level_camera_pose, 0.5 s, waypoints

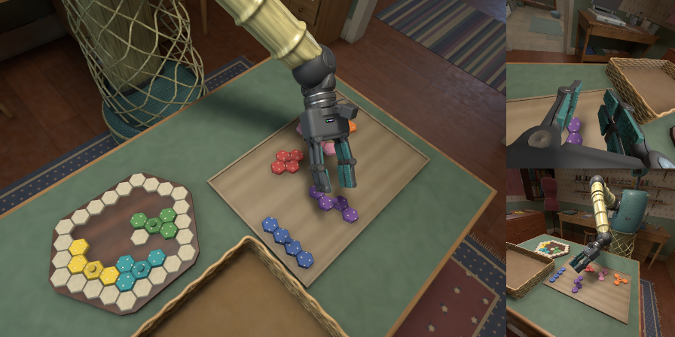R 201 550 314, 22 51 -83, -97 0 -26, 40. Camera 676, 6 85 52, 100 -7 0
R550637328522551417403500474040

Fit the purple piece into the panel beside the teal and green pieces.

R557648330526551418405500470040
